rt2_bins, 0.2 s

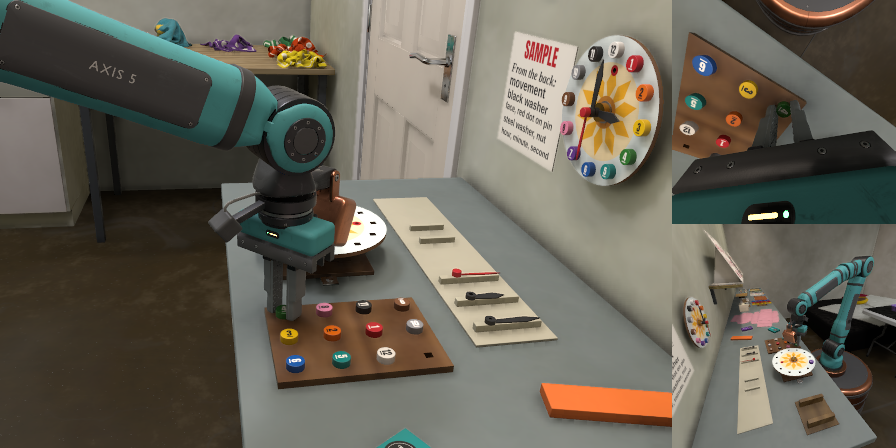R 438 82 21, 0 0 -100, -63 78 0, 19. Base. Camera 288 -531 414, 30 86 -41, 95 -31 5

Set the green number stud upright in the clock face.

0 132 136 141 128 128 97 229 128 128 128
